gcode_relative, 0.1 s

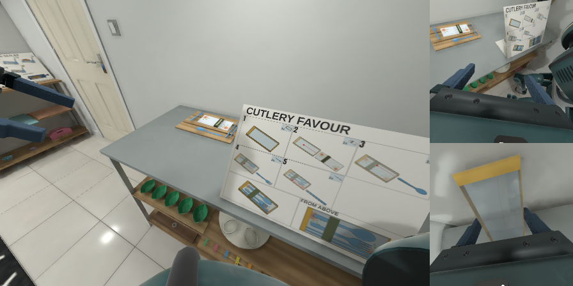R 232 -776 129, -42 -59 -68, -81 58 0, 87. L 376 219 320, 18 -78 -60, -98 -21 -2, 110. Base. Head -9 37. Camera 115 -14 425, 79 -13 -60, -16 -99 0

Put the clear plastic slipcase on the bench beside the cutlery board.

T1 G91 G1 X4.7 Y6.3 Z8.9 A3.0 B-2.1 C0.1 S77.6
